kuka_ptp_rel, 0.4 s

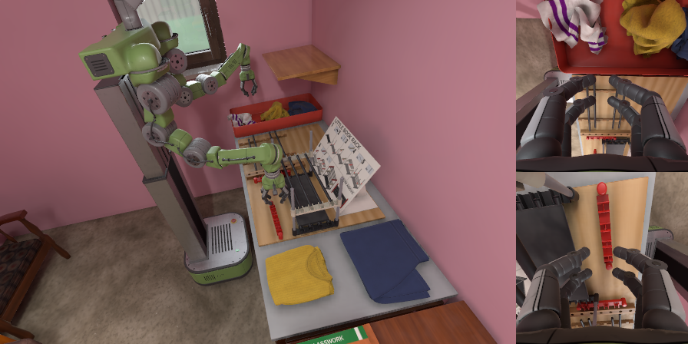R joints 25 -25 65 60 137 125 -64, 419 -352 147, 0 2 -100, -100 9 0, 33, tips 19 -24 146, 18 24 146, -18 24 146, -18 -24 146. L joints 36 -6 82 37 121 146 -95, 446 462 293, 0 0 -100, 100 0 0, 18, tips 18 17 147, 18 -17 146, -18 -17 146, -18 17 146. Torso joints 831. Base. Camera 323 -1078 952, 4 75 -66, 98 -17 -13

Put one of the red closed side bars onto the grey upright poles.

R: PTP_REL {A1 1.94, A2 3.52, A3 -8.96, A4 -2.35, A5 5.93, A6 -11.51, A7 0.43}
R: GRIP(32.5)
L: GRIP(17.8)
